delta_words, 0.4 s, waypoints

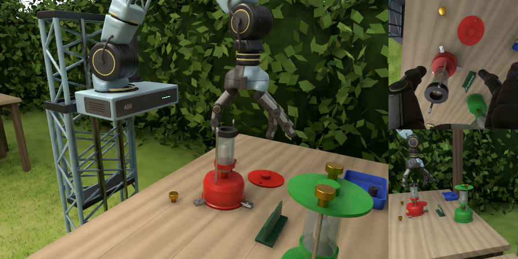R 137 231 720, 0 100 1, 95 1 -30, 125, tips 0 -76 176, 30 125 157, 0 72 178, -30 124 157. Camera 426, 0 31 95, 100 0 0

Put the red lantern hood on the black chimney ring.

R right 56 down 68 away 44 tipaway 0 close 27t500511499i500500500m500482500r500500500
